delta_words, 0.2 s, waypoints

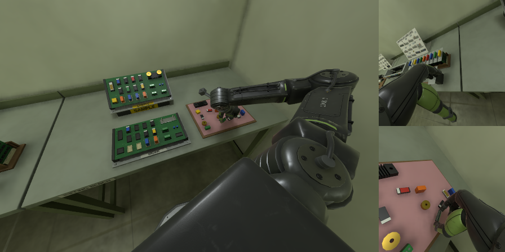R 183 485 446, 4 100 -1, 73 -2 68, 16, tips 16 25 124, 15 68 125, 6 44 67, -10 41 60, -22 40 54. L -552 261 33, 1 100 0, 74 -1 -67, 96, tips 15 12 123, 21 -106 124, 4 -106 125, -13 -107 122, -28 -104 102. Base. Head -36 51. Camera 525, 0 77 63, 100 0 0

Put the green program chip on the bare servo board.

R left 3 down 10 away 3 tipnear 16 tipright 14 close 14t500503499i500497499m500500500r500501500l500500500 L right 0 tipaway 0 B500500500
